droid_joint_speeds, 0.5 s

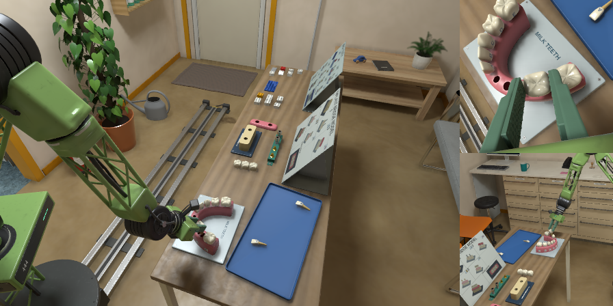R joints 15 32 129 -73 -31 27, 766 -60 110, 53 38 -76, 59 -80 1, 29. Torso joints 535. Base. Camera 779 -595 913, 11 73 -68, 99 -15 0

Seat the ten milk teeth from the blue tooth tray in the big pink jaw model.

[-0.01, 0.04, 0.01, 0.09, 0.01, -0.08, 1.00, 0.000, 0.000, 0.000, 0.000]
